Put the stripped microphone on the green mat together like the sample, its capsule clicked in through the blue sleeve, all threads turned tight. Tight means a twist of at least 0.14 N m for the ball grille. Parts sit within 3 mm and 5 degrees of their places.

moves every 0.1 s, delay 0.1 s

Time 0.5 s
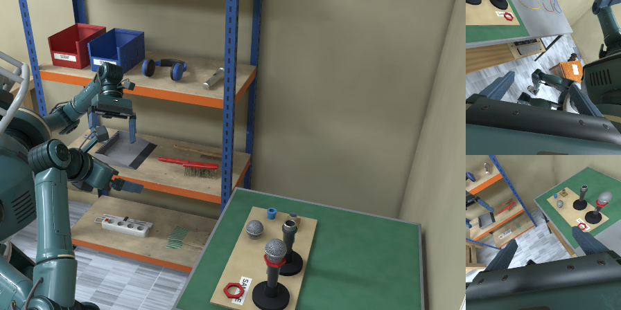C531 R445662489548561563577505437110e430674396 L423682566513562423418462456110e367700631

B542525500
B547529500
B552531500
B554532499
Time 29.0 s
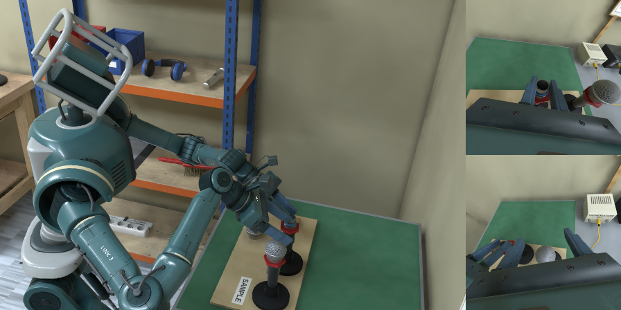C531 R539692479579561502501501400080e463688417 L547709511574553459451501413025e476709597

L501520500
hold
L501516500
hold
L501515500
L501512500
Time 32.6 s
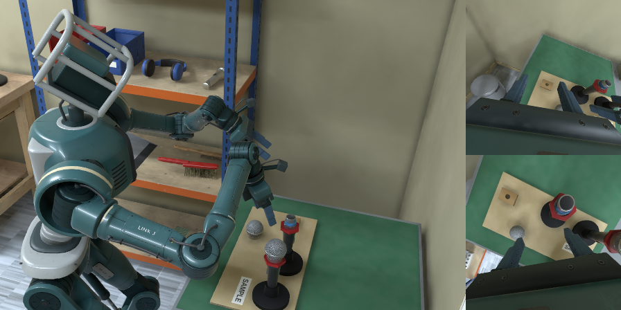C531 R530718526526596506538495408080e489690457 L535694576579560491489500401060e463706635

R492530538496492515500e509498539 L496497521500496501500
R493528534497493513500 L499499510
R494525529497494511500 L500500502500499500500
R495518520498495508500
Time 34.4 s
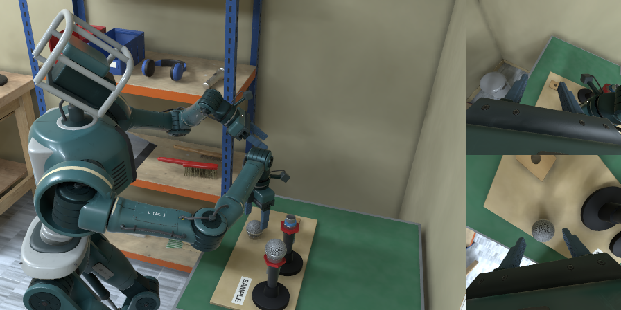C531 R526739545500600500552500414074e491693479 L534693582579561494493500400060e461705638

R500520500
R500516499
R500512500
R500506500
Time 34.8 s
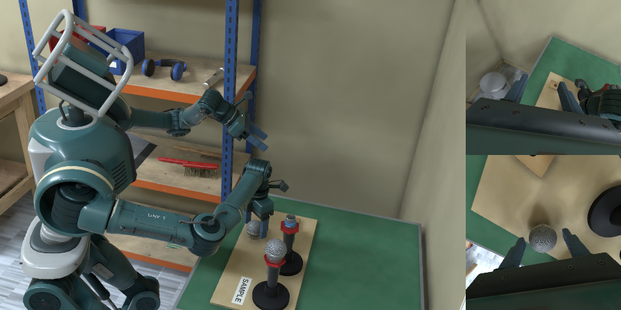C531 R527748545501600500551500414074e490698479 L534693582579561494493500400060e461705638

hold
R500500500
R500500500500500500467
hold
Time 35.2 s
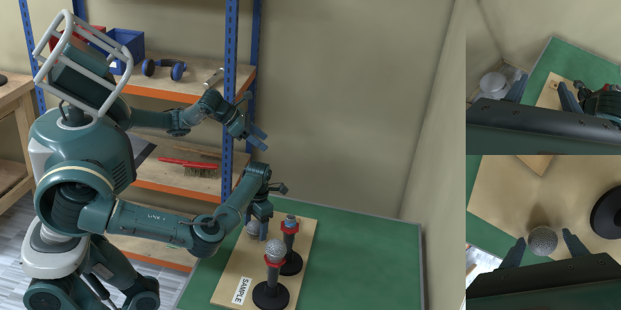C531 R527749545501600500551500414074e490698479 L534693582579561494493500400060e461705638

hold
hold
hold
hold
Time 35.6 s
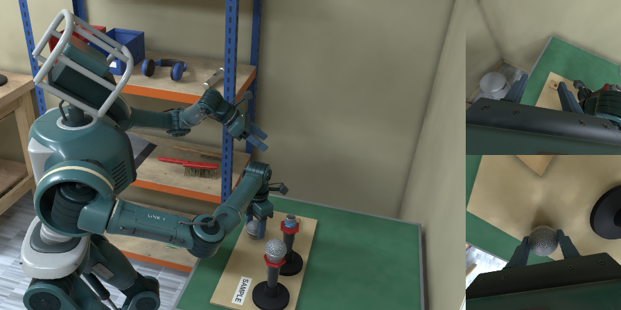C531 R527749545501600500551500414052e490698479 L534693582579561494493500400060e461705638

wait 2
R500495500500499500500
R501487500
R503479497500495500500
R505474494500489500500
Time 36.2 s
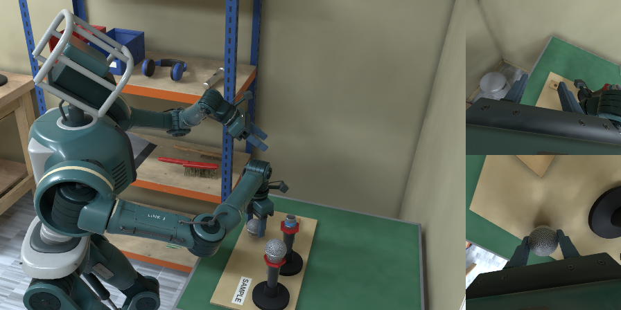C531 R527747545501600500552500414052e490697479 L534693582579561494493500400060e461705638

R507473491500485500500
R508473490500483500500
R509473490500482500500
R509472490500481500500
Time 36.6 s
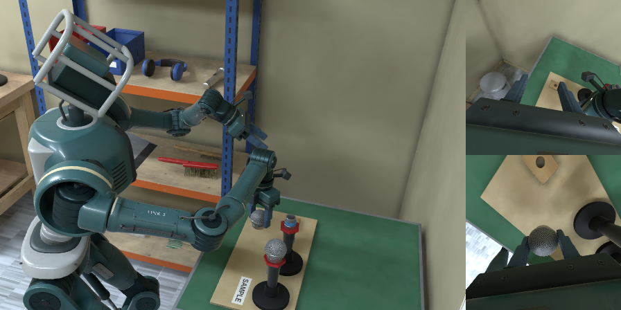C531 R530734541502600501571500430052e492688476 L534693582579561494493500400060e461705638

R509473489499481501500 L501503496500502499497
R509473490499482500500 L502509487499505498500
R509473490500482500500 L503516476498508496500
R510473488500482500500 L504523464497512494500
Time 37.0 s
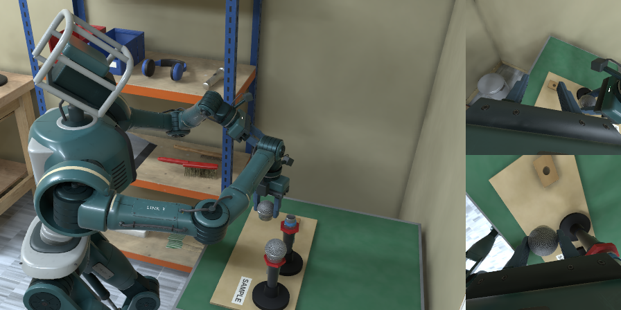C531 R534721536501600500588499453052e493681474 L534696578580559489488499401057e460708637

R510473487500482500500e501480496 L505527458496515493500
R510473486500482500500e500478494 L505529457496516492500
R512473482499482500500e499478494 L504530456496516492500
R515473475499482500500e498475491 L504529455496516492500
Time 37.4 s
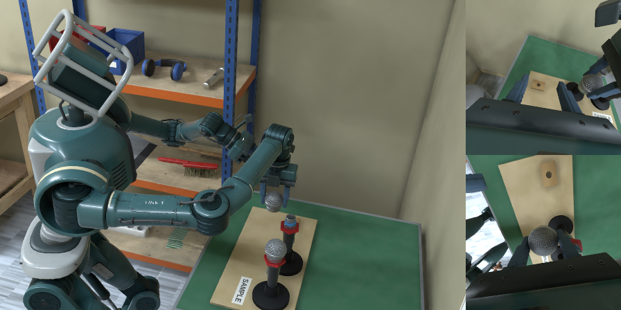C531 R538711531501600501597499475052e493674473 L536706562581551471469496405057e457715634

R517477469500484500500e497479487 L504529455496516492500
R517484466500488500500 L504529456495516492500
R514495471500493500500 L504529456495516492500
R508504483500497500500 L503528458496516492500
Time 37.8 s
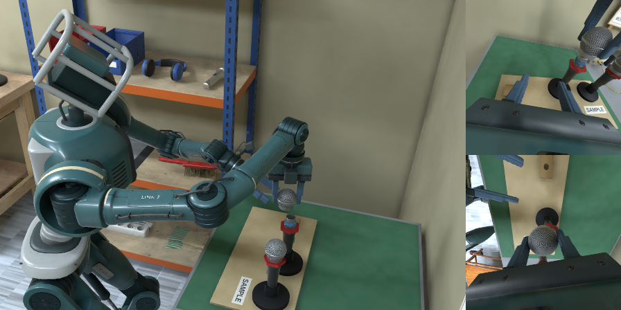C531 R546701517501600501600499500052e492666467 L538720540576537447444495417057e454725626

R503508493 L503527460496515492500
R501506498 L503524465497513493500
R500503500 L502518473497510495500
L501511484498507497500
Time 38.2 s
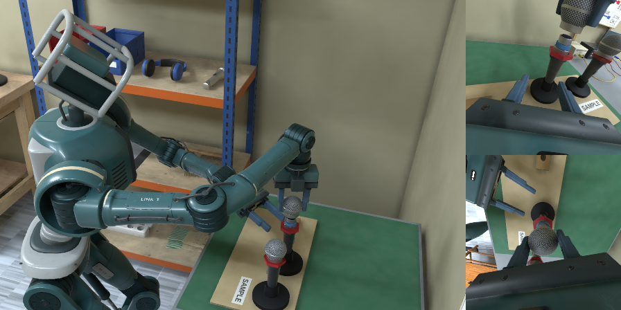C531 R547704514501600501600499501052e492667465 L539731523566526430428499431057e457727620

L501506491499504498500
R500500500 L501503495
L500502498500501500500
Le503495502
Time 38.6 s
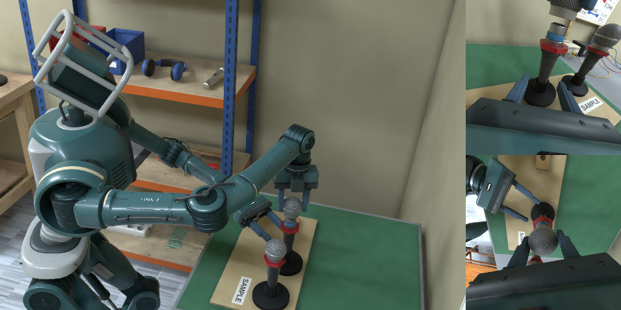C531 R547704514501600501600499501052e492667465 L539733519563523426424499435057e458726620

hold
hold
L500500500
R500500500
R500501500 L501500498500500500493
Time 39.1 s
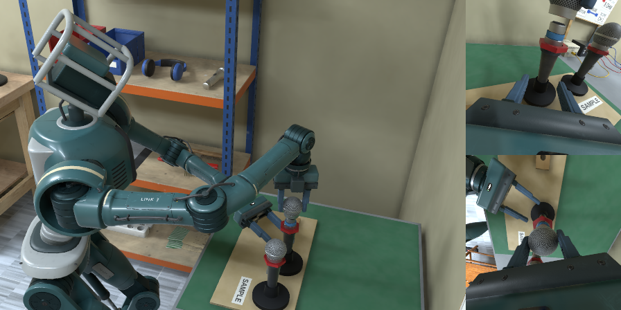C531 R547704514501600501600499501052e492667465 L539733520563523426424499435057e458725620

R500505501500499500500 L505502493
R500510501 L511504487
R500513501 L515506483
R500513500501500501500 L516506481
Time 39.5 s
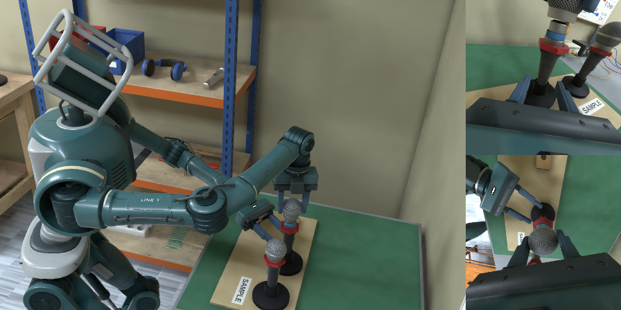C531 R547706514501600500600499502052e492668465 L542734517563523426424499435050e460724617

R500511500 L514505483
R500508500 L511504488
R500507500 L505503493
R500505500500504500500
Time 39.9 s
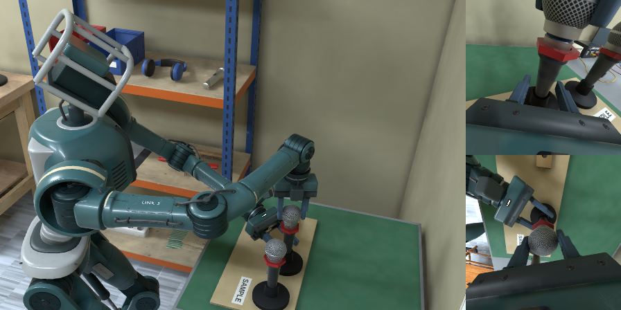C531 R547711514500600501600500502052e492671464 L548737509563523426424500435050e465722608

R500503500500523500500
R500501500500543500500
R500501500500551501500 L501500501
R500501500500553501500
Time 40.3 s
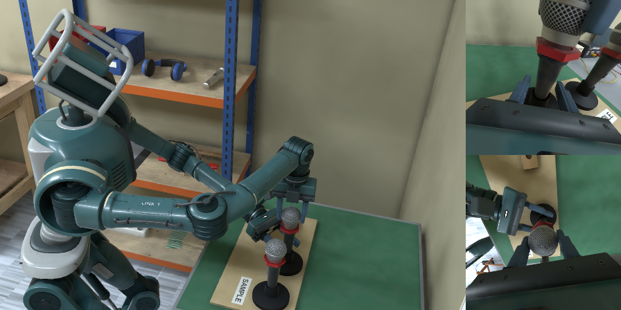C531 R547712514501600501591500459052e492672464 L548737509563523426424500435050e465722608

R500501500500554501500
R500501500500554500500
R500501500501554500500
R500501500501554500500 L500500500500500500466
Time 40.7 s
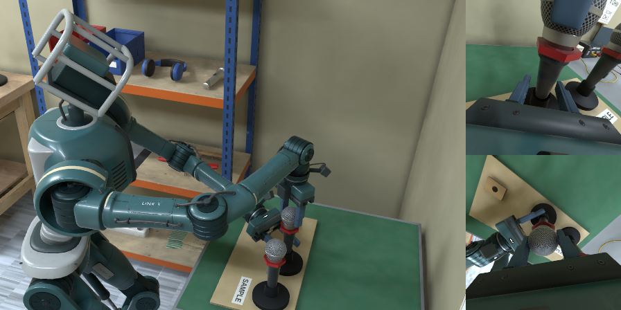C531 R547712514501600501533500406052e492672465 L548737509563523426424500435050e465722608

R500501500501554501500
R500501500501554500500
R500501500501554500500
R500501500501554500500
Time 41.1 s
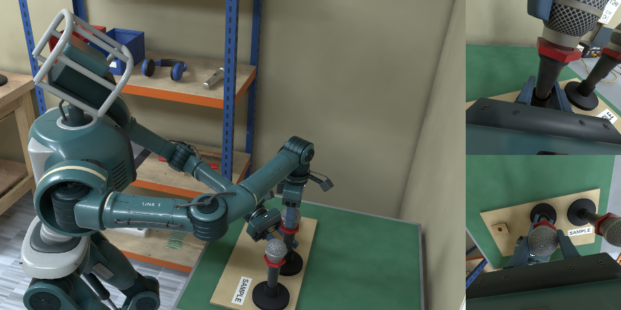C531 R547712514500600501463501407052e492672465 L548737509563523426424500435029e465722608

R500501500501555500500
R500501500500554500500
R500501500500553500500
R500501500500554500500
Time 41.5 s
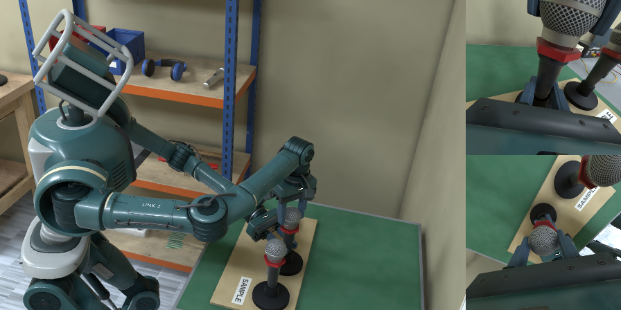C531 R547712514500600501407501463052e492673465 L548737509563523426424499435028e465722608

R500501500500554500500
R500501500500551500500
R500501500500531500500
R500501500500511500500
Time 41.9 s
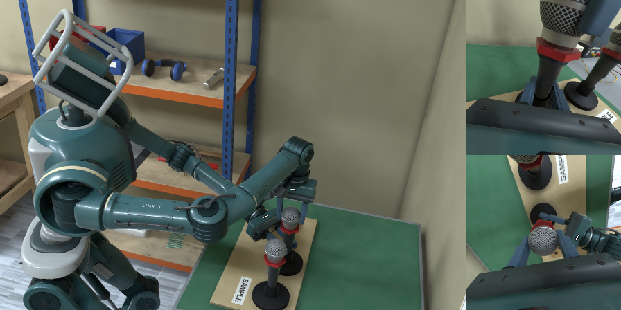C531 R547713514501600501409500541052e492674465 L548737509563523426424500435028e465722608

hold
hold
R500501500500477500510
R500501500500454500500
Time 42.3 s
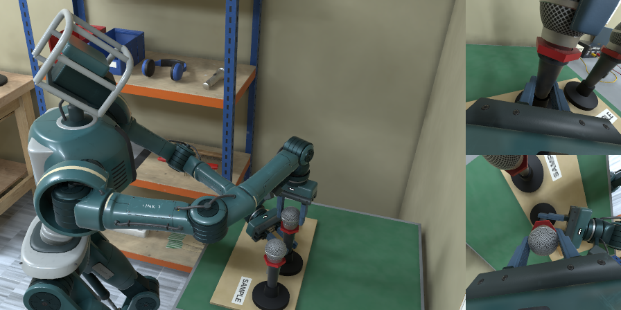C531 R547713514501600501411500546052e492674465 L548737509563523426424500435028e465722608

R500500500500446500500
R501499500500446499500
R501499500500445499500
R500500500500445500500
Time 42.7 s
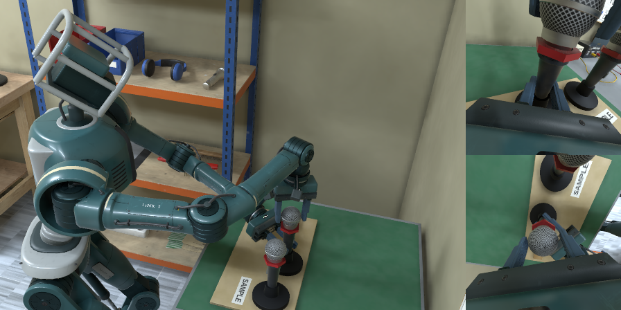C531 R547713514501600501405501468062e492673465 L548737509563523426424500435028e465722608

R500500501500446500500
R500501501500446500500
R500500500500446499500
R501500500500446499500
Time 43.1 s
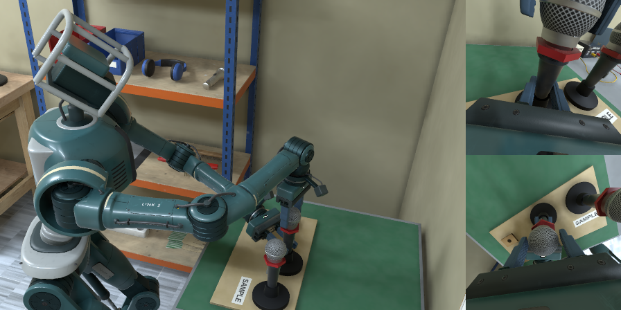C531 R547713514500600501451501413062e492673465 L548737509563523426424500435028e465722608

R501500500499446500500
R500500500499445500500
R500500500500446500500
R500500500500446500500
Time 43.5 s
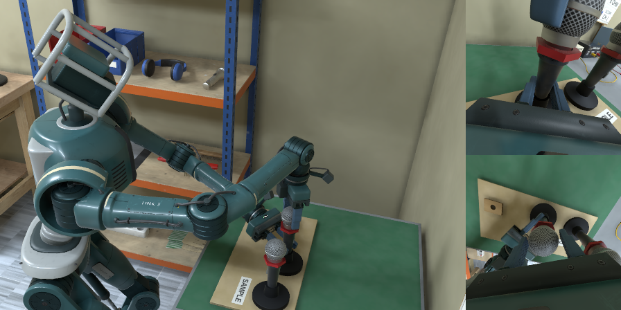C531 R547713515500600501530500405062e492672465 L548737509563523426424500435028e465722608

R500500500500446500500
R500500500500446500500
R500500500500446500500
R500500500500446499500
